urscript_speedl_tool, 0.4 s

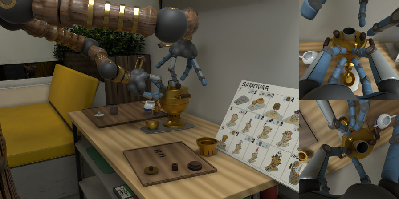R 133 193 1317, -15 98 14, 72 1 70, 34, tips 0 -27 179, 146 0 157, 0 27 178, -146 0 158. L 39 256 1333, 80 43 41, 59 -64 -49, 30, tips 0 24 179, 25 0 179, 0 -25 179, -25 0 179. Base. Camera 451, -1 22 98, 100 4 0

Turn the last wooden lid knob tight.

speedl(in_tool([0.000, -0.001, 0.011, 0.00, -0.01, 0.00]), a=5) # right
rq_move(211) # right
set_thumb([0.000, 0.000, 0.000]) # right
set_index([0.000, 0.000, 0.000]) # right
set_middle([0.000, 0.000, 0.000]) # right
set_ring([0.000, 0.000, 0.000]) # right
speedl(in_tool([0.000, 0.000, 0.000, 0.00, 0.00, 0.00]), a=5) # left
rq_move(216) # left
set_thumb([0.000, 0.000, 0.000]) # left
set_index([-0.002, -0.002, -0.003]) # left
set_middle([0.000, 0.000, 0.000]) # left
set_ring([0.000, 0.000, 0.000]) # left
set_base([0.000, 0.000, 0.000])
